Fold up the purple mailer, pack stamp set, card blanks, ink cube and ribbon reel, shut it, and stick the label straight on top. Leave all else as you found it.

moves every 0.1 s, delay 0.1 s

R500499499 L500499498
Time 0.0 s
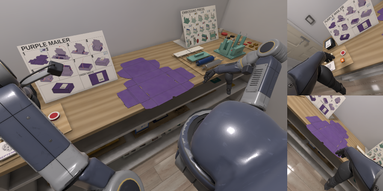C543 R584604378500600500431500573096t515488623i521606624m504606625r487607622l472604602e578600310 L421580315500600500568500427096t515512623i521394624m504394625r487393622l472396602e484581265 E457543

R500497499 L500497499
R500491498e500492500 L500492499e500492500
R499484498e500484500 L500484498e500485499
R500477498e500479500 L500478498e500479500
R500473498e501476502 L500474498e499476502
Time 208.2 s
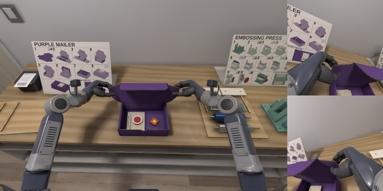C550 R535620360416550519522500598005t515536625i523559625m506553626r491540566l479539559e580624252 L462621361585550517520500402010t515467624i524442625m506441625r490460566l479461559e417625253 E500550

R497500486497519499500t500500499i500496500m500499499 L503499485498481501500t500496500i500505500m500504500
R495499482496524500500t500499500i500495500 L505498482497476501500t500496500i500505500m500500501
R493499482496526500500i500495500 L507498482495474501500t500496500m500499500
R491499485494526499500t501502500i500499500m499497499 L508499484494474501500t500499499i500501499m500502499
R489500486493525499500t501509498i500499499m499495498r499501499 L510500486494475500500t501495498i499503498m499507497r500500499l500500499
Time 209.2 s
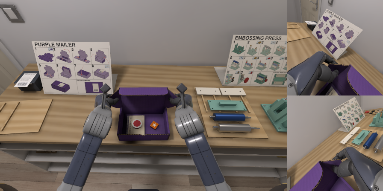C550 R529621350454559566587516547000t513542623i523553625m507557627r490540562l479539557e559631244 L468621350547559566587484452000t514458622i523447625m506443626r490460563l479461556e439631243 E500550

R484499499493514506500r500500497l500500498e512486554 L517500499493487495500i498509497r500500497l500500498
R486499499494509505500m498488495r500500497l500500498 L515500499494491495500t503492497m500508496r500500497l500500498
R488499499495506504500 L513500499495494496500i498508497m500506497l500499498
R491500499497503503500t502511496m498490495r500501498l500501498 L511500498
R492501499 Lr500499498l500499498
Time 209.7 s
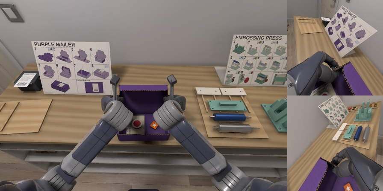C550 R525620349465563569594526523000t515539624i524554625m507555627r491540559l479540553e568625268 L472620349536563569593474476001t516460623i525445626m506444625r491460559l479460553e430625266 E500550

L508501499499502499500
R494501499500497501500t502510497r499501499l500501499 L507501499500503499500
R499501499502492499500 L503502499502508501500t501492497m500508496r499499499l500499499
R504502498504487497500 L497502498504513504500
R508502498506484495500i498492497m499488495r500501499l500501499 L493502499506517505500
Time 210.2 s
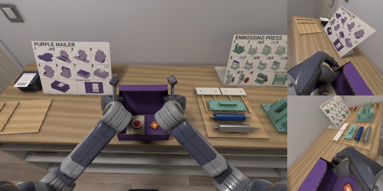C550 R525620349462562569593524529000t515539624i524554625m506555626r490541557l478541552e568625266 L472620349538562569592476470000t516460623i525446626m507445625r490459557l478459551e430626264 E500550

R511502500507482495500 L491502501507519505500t500491497i497511495m499506497r500498499
R511501504507480496500e470511446 L490501504507520505500
R511500507507480496500t502512496i499496498m499492496r500501499e456507455 L490500507507521504500
R509499506506487498500e467503474 L493499506505514502500i497507497m499505498
Re486500491
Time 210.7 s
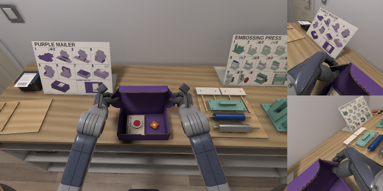C550 R530620351445558560579512561000t514538624i523551624m506553626r490542556l478542551e557631241 L466621351556558560578488438000t515461623i524449624m506446624r490457556l478458551e441631241 E500550

L499499500
L499499499501500500500
hold
hold
R502499500500499500500t502510497i500497499m500493496 L498499500t502492497i499505498m500505498
